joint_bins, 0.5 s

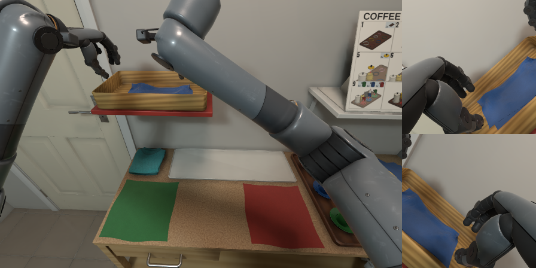R joints 83 18 -42 90 30 -88 53, 636 121 519, 37 11 -92, 89 25 38, 40, tips 17 18 124, 26 75 125, 6 75 124, -13 40 66. L joints 41 59 4 113 55 -85 22, 619 327 519, 40 -6 -91, -90 13 -41, 40, tips 17 -19 124, 26 -75 125, 6 -75 125, -13 -40 66. Torso joints 667. Base. Head 6 38. Camera 136 9 674, 78 8 -62, 10 -99 0

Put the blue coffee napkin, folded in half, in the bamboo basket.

127 128 129 134 127 124 130 106 128 128 128 128 128 128 128 128 128 128 128 128 124 129 133 134 129 126 130 108 128 128 128 128 128 128 128 128 128 128 128 128 128 128 128 128 128 128
